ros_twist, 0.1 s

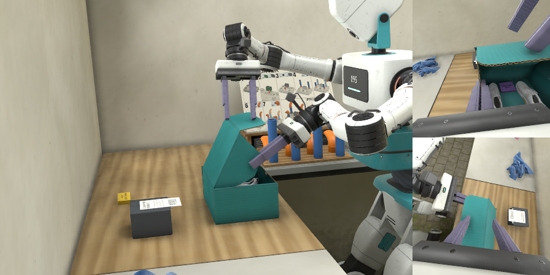R 515 54 291, 7 43 -90, 100 1 8, 66. L 497 142 167, 83 3 -55, 5 -100 2, 2. Base. Camera 774 1655 568, -9 -97 -20, -99 11 -7

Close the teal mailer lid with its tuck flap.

right_twist: {linear: {x: 0.024, y: 0.004, z: -0.097}, angular: {x: 0.01, y: 0.35, z: -0.06}}
right_gripper: {position: 0.066}
left_twist: {linear: {x: 0.000, y: 0.000, z: 0.000}, angular: {x: 0.00, y: 0.00, z: 0.00}}
left_gripper: {position: 0.000}
cmd_vel: {linear: {x: 0.000, y: 0.000}, angular: {z: 0.00}}
